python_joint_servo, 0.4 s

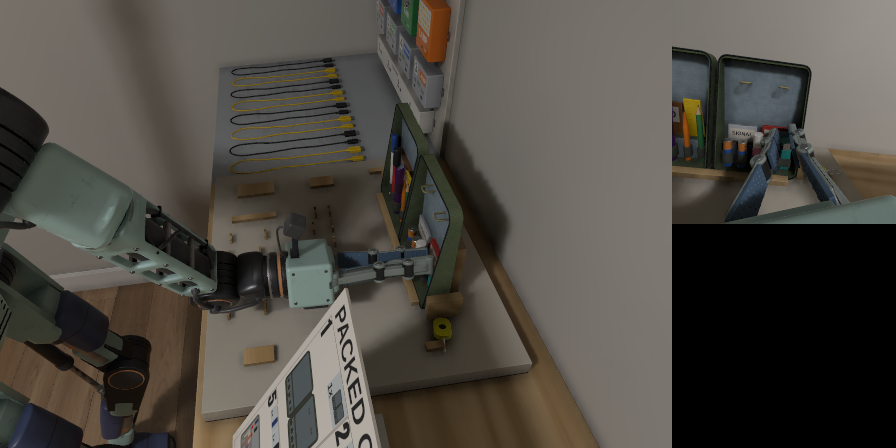R joints 42 71 29 110 -27 -74 134, 702 -117 106, 100 -2 -3, -1 -93 38, 17. Torso joints 409. Base. Camera 538 -569 618, 8 73 -68, 99 -15 -4
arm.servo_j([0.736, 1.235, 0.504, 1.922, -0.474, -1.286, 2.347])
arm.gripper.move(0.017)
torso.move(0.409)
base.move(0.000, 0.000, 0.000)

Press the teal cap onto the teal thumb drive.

arm.servo_j([0.735, 1.222, 0.512, 1.916, -0.445, -1.239, 2.356])
arm.gripper.move(0.011)
